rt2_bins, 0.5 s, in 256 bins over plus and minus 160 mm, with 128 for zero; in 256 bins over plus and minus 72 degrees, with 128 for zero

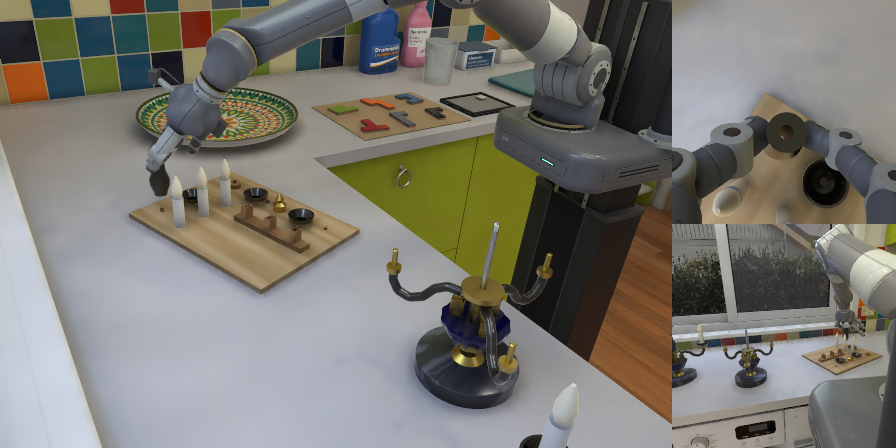R 841 -244 129, 48 -35 -81, -59 -81 0, 17, tips 0 -21 175, 30 100 175, 0 20 177, -30 106 172. Camera 1015 836 609, -40 -76 -50, -90 44 5

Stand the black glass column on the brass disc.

0 112 159 189 128 128 138 250 128 128 128 128 126 129 128 128 128 128 128 128
